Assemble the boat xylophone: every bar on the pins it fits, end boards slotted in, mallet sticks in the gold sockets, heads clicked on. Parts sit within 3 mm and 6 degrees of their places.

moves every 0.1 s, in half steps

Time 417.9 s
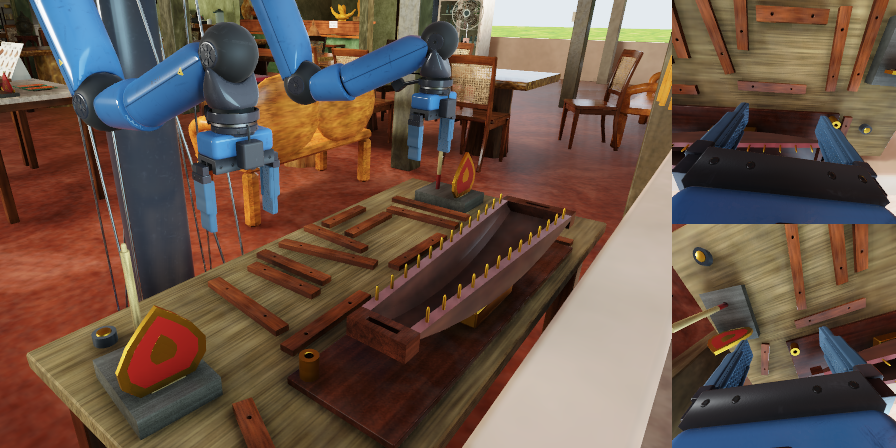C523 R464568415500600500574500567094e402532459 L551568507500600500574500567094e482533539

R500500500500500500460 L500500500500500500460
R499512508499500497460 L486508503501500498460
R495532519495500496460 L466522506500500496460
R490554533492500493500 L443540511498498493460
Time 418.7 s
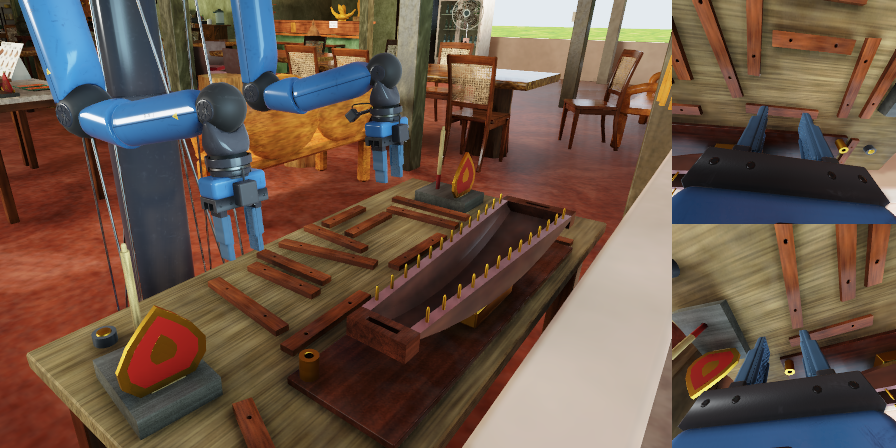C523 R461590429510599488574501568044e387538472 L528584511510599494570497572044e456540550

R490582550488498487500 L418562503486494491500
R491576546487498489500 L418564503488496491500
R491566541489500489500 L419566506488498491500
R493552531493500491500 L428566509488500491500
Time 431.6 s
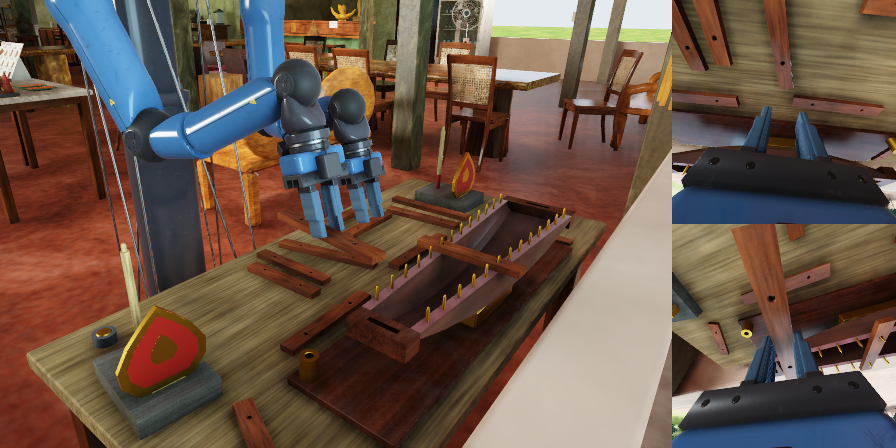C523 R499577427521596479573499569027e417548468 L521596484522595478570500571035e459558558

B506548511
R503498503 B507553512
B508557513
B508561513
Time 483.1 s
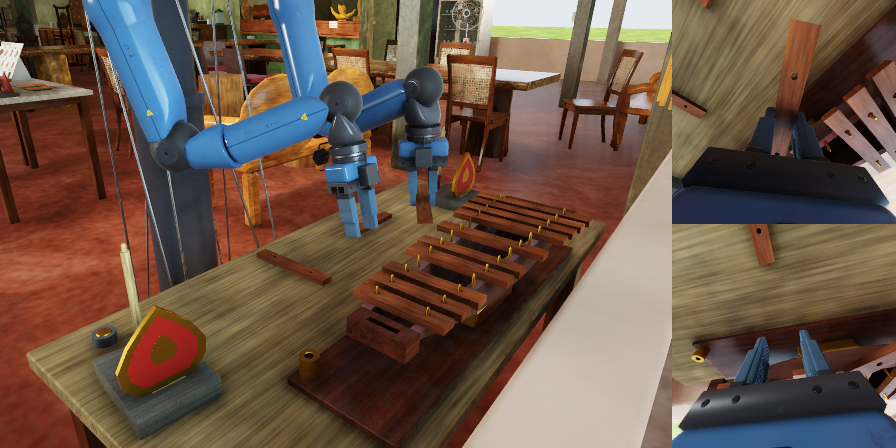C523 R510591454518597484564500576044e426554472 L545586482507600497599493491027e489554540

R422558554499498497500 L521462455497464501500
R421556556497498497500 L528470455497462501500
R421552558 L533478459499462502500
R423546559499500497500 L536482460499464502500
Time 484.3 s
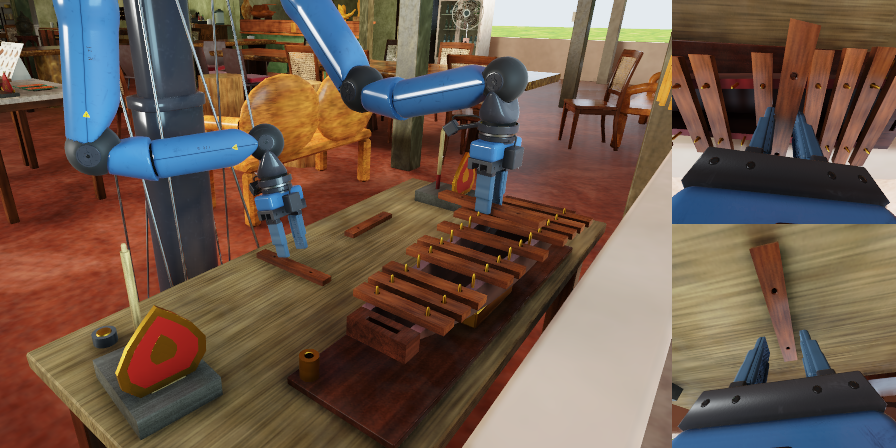C523 R478612477523596481563500577044e386556472 L573581459501600500572499569027e514533515

R500500500 L535510487499478504500
L524512492499484502500
L512514496
L503512499500498500500
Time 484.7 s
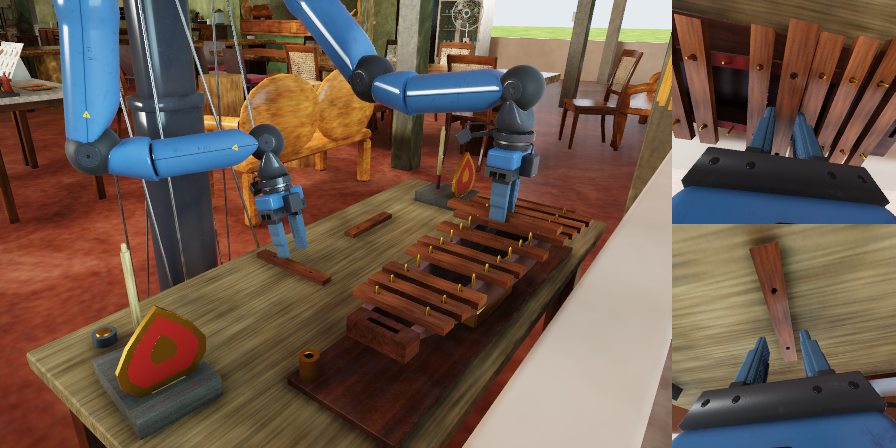C523 R478612477523596481563500577044e386556472 L577584457500600500565500576027e519528512

L500508500
hold
hold
hold
R499520502 L499510502
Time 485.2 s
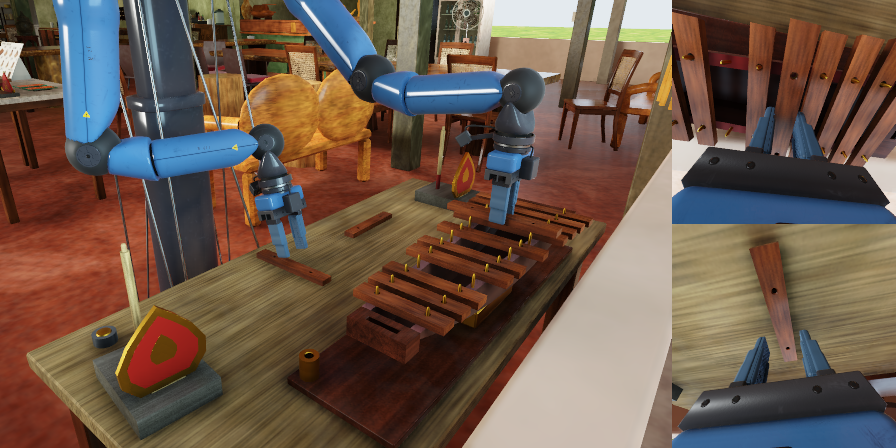C523 R478612477523596481563500577044e386556472 L577585457500600500565500576027e519528512

R499540502 L499522502
R499540502 L500526500
R500528500501500498460 L500524500
R500514500501500498460 L498524499
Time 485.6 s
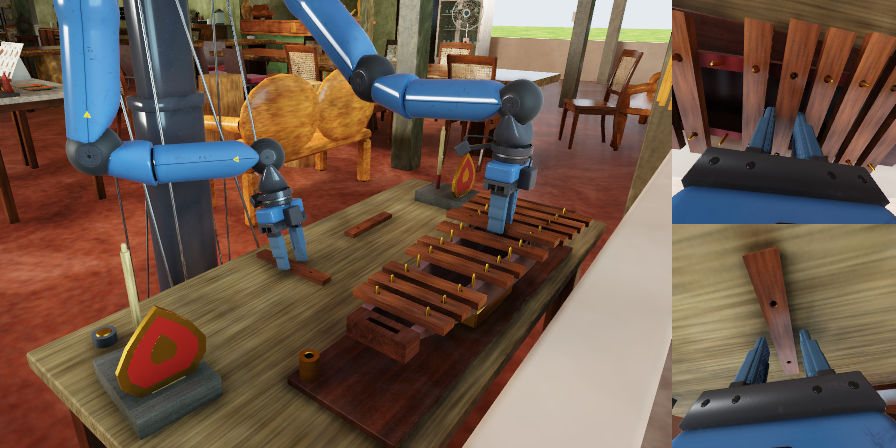C523 R478620478523596481563500577044e386556472 L577589457500600500565500576027e519528512

R497506501500500500460 L498520499500500500510
L500510500500500500504
hold
R501498498500500500467
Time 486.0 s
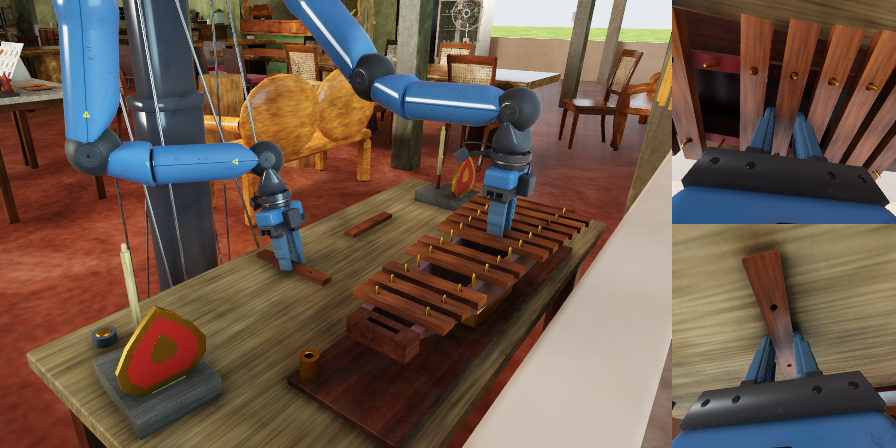C523 R477621478523595481563500577028e386556472 L577592457500600500565500576027e520527512

hold
hold
hold
hold
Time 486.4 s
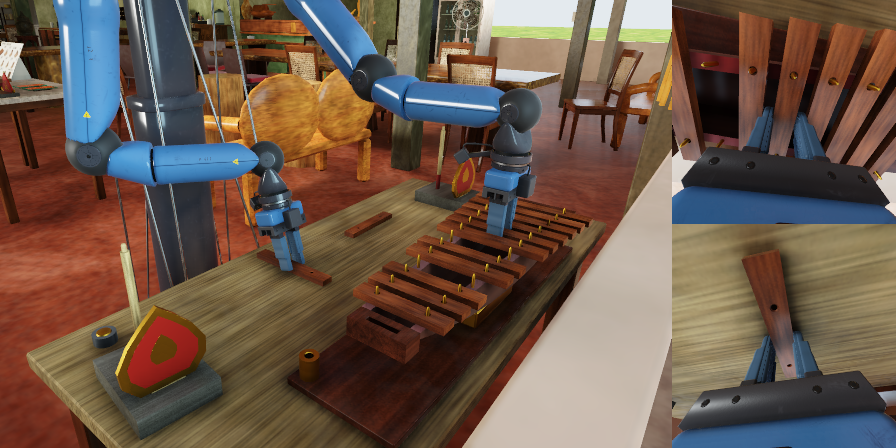C523 R478621477523595481563500577027e386556472 L577593457500600500565500576031e520527512

hold
hold
L500476500
R502498501 L499452502500498500513
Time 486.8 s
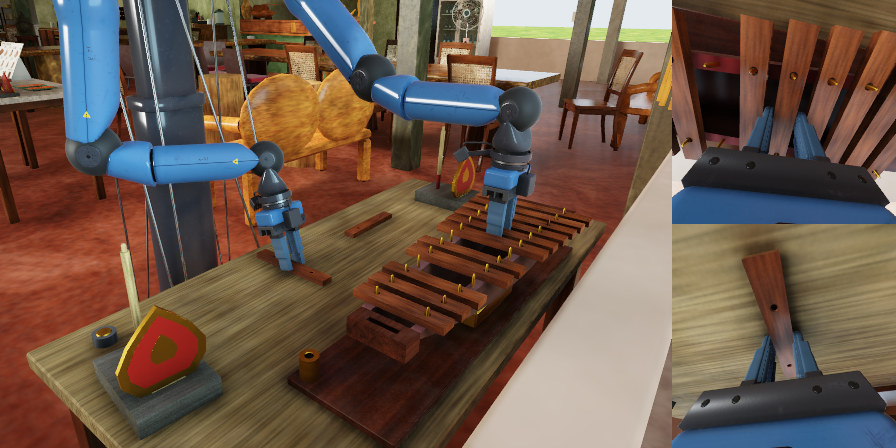C523 R478621477523595481563500577027e386556472 L577591457500600500565500576031e519528512

R499484502 L498442506498490499500
R503468499 L494444515496482500500
R528456489500496496500 L490458526495474502500
R556448481499492491500 L485476533495468502500
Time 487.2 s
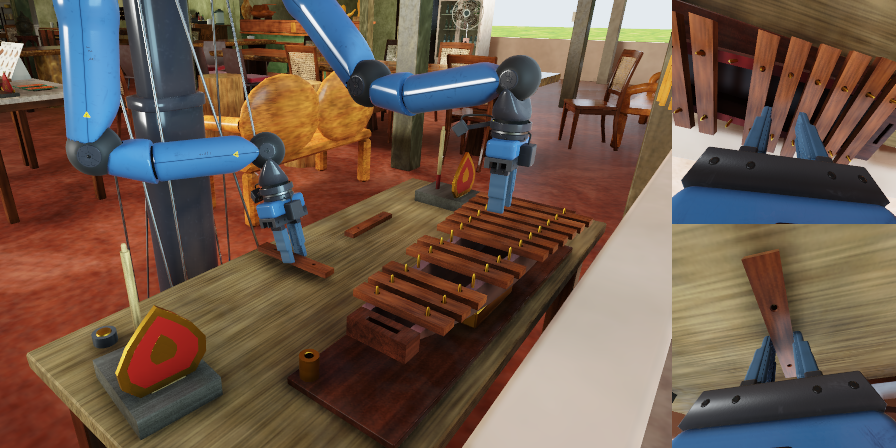C523 R480615476525595482562499578027e387556473 L576579460500600497555503584042e518531516

R576442475497490490500 L481494540493466502500
R584438470497490490500 L477502545494464500500
R583436467499492491500 L473508550494464498500
R581434466501496492500 L468512552497466497500
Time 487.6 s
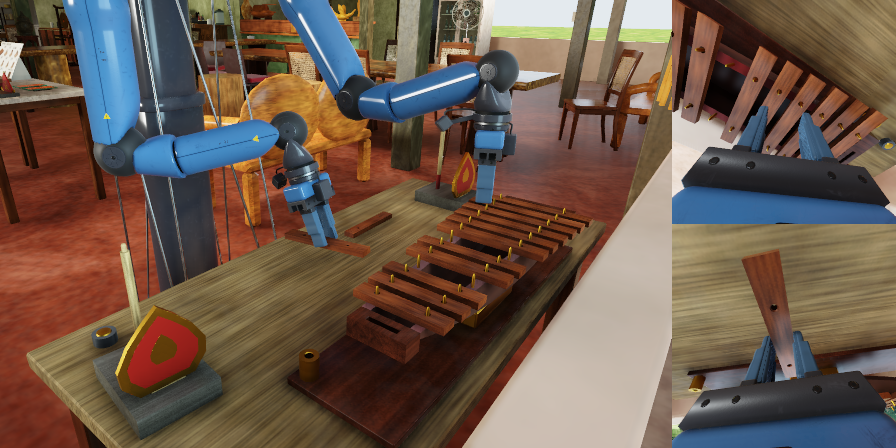C523 R498602470533593483556495583027e399558475 L571579470502600492531507595044e511541525

R579434466500498494500 L464516557498466495500
R577436465 L462518561498464493500
R579438466500502500500 L458524566500464496500
R580440464501506503500 L454526566501466496500
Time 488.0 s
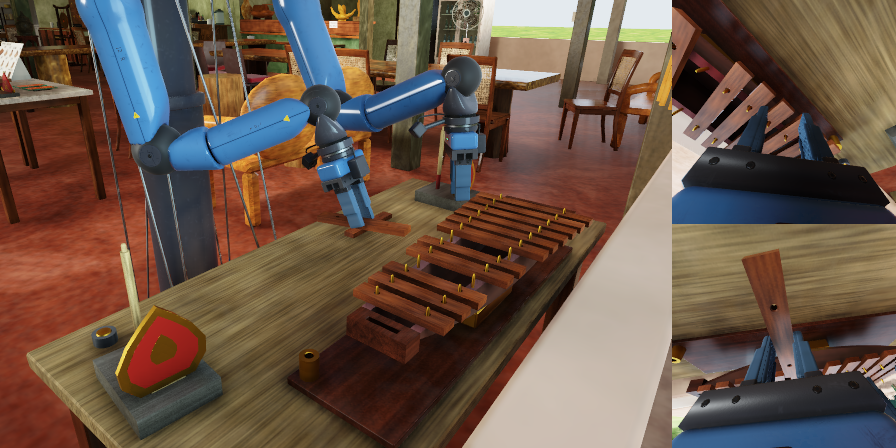C523 R513589463535592484556494583027e418556475 L564582481508599492507508599044e499550536

R581446460502510505500 L451528567502466494500
R584454459502512507500 L450532571502464494500
R586466458501512509500 L449534575504464495500
R591478457500512511500 L447534574506466496500
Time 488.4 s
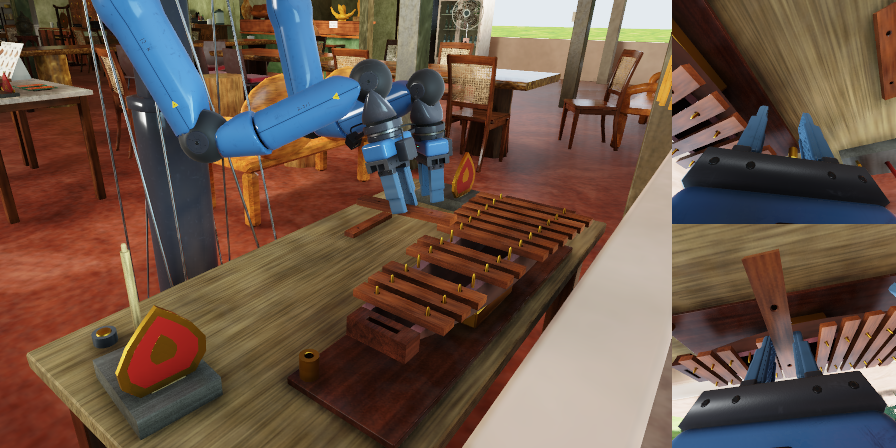C523 R534578453528594482563496578027e442548471 L551590499514599496477507597044e483556548

R593492458501508509500 L445536573505466498500
R595504459500504504500 L445536573504464500500
R589514463499502502500 L442538574504464500500
R577516471 L443538573504466500500
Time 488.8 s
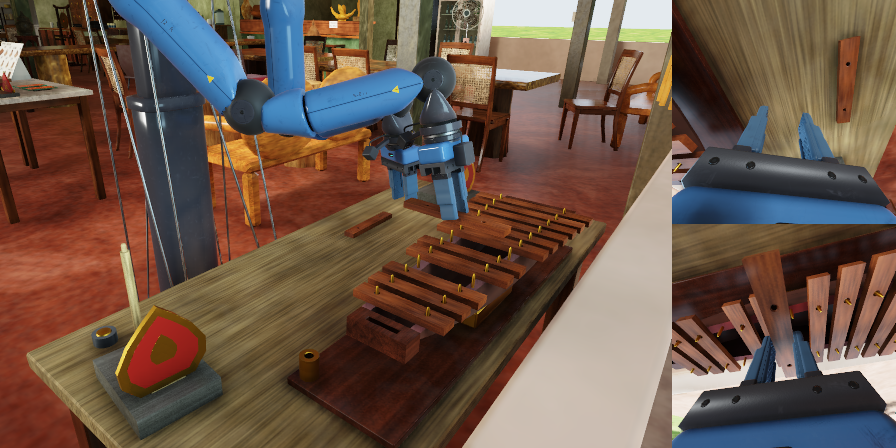C523 R555579444522596481566500575027e463533466 L539598515515599504452504588044e468558561

R559516479498498499500 L444540571504466501500
R540516485498496499500 L447538568504464501500
R520516493 L452536561503468503500
R506516500 L458534550501472503500
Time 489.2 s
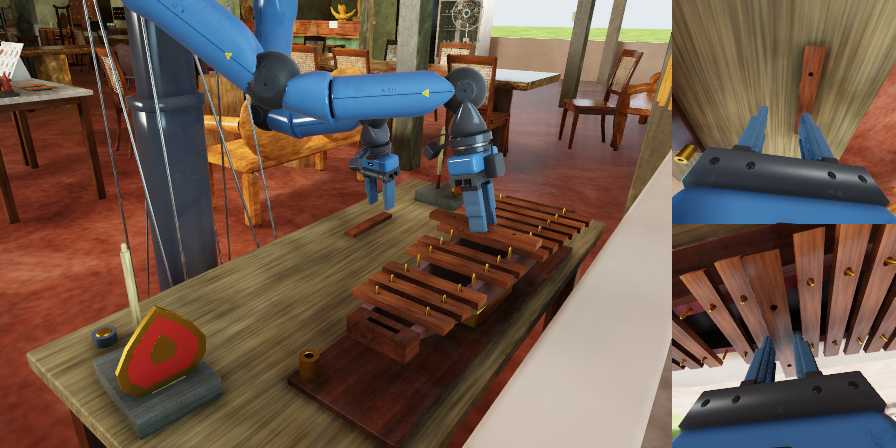C523 R564582440522596481565501576027e473523464 L528606530512599510431501572044e455556570

R501510503 L469528537501478503500
R499504502 L478522524501486503500
L489518511
L497516503500498500500
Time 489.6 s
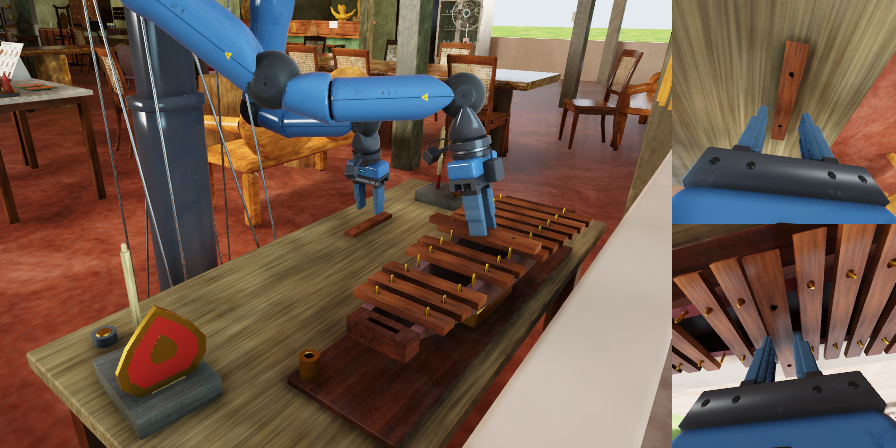C523 R564584440522596481565500576027e472523464 L522612536510599512423500564044e449554572

hold
L500502500
hold
hold
R499502502 L500520500
